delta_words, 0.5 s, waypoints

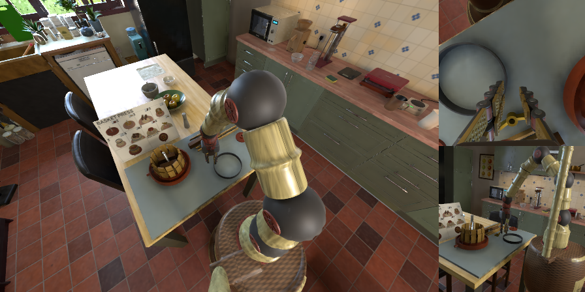R -46 801 447, -1 100 0, -99 -1 -16, 28. Base. Camera 911, 0 82 57, 100 0 0

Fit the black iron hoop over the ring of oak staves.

R right 16 down 34 near 3 cw 1 B500500500
